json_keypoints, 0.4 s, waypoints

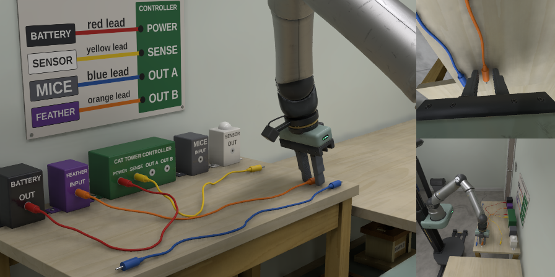R 524 -273 16, -3 -29 -96, 99 -11 0, 26. Base. Camera -251 847 419, 68 -70 -23, -72 -70 0
{"arm": {"points": [528.1, -238.4, 130.5, 501.1, -270.7, 15.8, 547.1, -275.9, 15.8]}, "base": [0.0, 0.0, 0.000]}

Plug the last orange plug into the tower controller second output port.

{"arm": {"points": [528.1, -238.3, 130.7, 514.2, -272.0, 16.0, 534.2, -274.3, 16.0]}, "base": [0.0, -0.1, 0.000]}
